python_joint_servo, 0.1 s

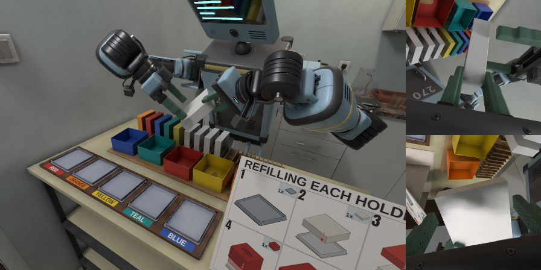R joints 124 27 -81 75 -42 90 114, 496 -44 1134, -41 58 -70, -84 -54 5, 110. L joints 110 32 -60 84 131 -83 70, 495 50 1160, -32 -80 -52, 36 -60 71, 28. Torso joints 417. Base. Camera 948 252 1339, -78 -38 -49, -47 88 5
right.servo_j([2.169, 0.463, -1.414, 1.316, -0.732, 1.566, 1.994])
right.gripper.move(0.110)
left.servo_j([1.914, 0.554, -1.039, 1.470, 2.295, -1.448, 1.229])
left.gripper.move(0.028)
torso.move(0.417)
base.move(0.000, 0.000, 0.000)

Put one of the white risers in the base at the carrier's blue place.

right.servo_j([2.166, 0.457, -1.417, 1.320, -0.735, 1.563, 1.996])
left.gripper.move(0.023)
